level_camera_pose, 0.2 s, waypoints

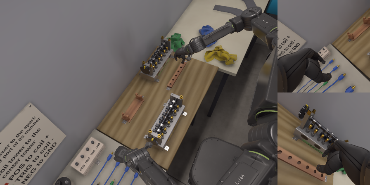R 162 988 881, -1 100 0, -78 -1 63, 16, tips 12 19 104, 13 59 105, 5 36 62, -8 34 55, -18 33 50. L -148 898 257, 0 100 1, 84 1 -54, 20, tips 13 -17 104, 13 -62 105, 6 -36 62, -9 -34 56, -18 -33 50. Base. Camera 1108, -8 83 55, 99 10 0
R540747470499600500422499563016t500500500i500500500m500500500r500500500l500500500 L463725314500600501584501446020t500500500i500500500m500500500r500500500l500500500 B500500500

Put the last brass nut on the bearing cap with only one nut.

R541751485500600501448499585016m500500498 L463725314499600501584501446021t500501500m500499500r500500499
